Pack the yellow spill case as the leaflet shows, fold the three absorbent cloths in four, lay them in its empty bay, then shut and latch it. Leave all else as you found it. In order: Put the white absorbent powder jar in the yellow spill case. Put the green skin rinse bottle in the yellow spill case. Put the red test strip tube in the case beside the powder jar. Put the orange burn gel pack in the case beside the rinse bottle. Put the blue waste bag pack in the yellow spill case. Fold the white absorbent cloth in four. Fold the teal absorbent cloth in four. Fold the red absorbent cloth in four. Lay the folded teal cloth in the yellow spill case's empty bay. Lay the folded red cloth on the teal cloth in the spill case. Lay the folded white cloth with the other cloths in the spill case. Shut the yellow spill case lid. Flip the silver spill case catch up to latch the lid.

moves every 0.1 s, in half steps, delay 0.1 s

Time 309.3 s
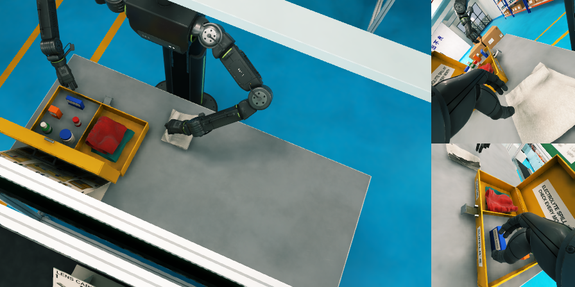C568 R373933491496600508545509411035t513515604i520563605m505562605r492534556l482532550e361852573 L494949443492600503591508460034t512484605i520438605m505438606r492466555l482467550e578873448

L597550522500500497500
L571538517
L542524510
hold
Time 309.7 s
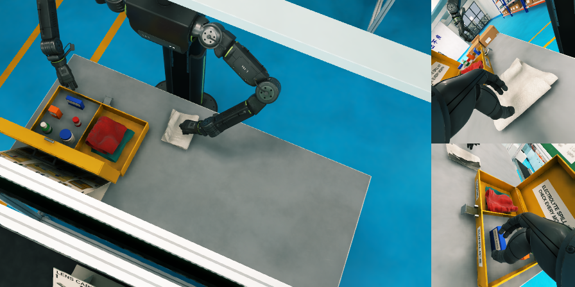C568 R373933491496600508545509411035t513515604i520563605m505562605r492534556l482532550e360852573 L508957446493600503592507460034t512484605i520438605m505438606r492466555l482467550e585870454

hold
hold
hold
L505516503500494500500
L507534505500490500500
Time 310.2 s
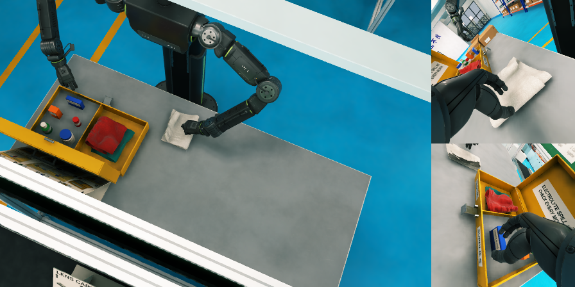C568 R373934491496600508545509411035t513515604i520563605m505562605r492534556l482532550e360852573 L510958446494600503592507460034t512484605i520438605m505438606r492466555l482467550e586870455

L507552505500490500500
L504558505
L503550503
L501536502
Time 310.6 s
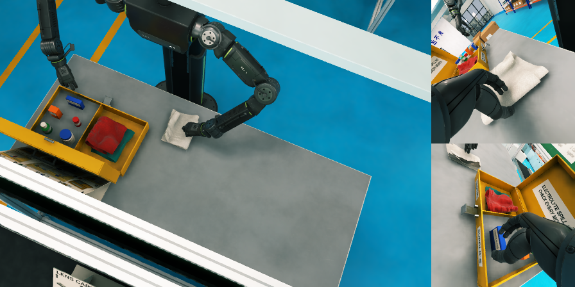C568 R373933491496600508545509411035t513515604i520563605m505562605r492534556l482532550e360852573 L510966447493600503593507465034t512484605i520438605m505438606r492466555l482467550e585873455

L501524502
L501516502
L501510502
hold
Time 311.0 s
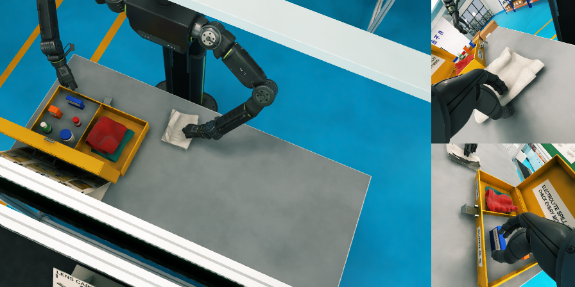C568 R373933491496600508545509411035t513515604i520563605m505562605r492534556l482532550e360852573 L510969447493600503593507465034t512484604i520438605m505438605r492466555l482467550e583876455

hold
hold
Lt500499500i500501500m500501500
Lt501493499i500504499m500504499r500500499
Lt501485497i499507499m500507498r500500498l500500498
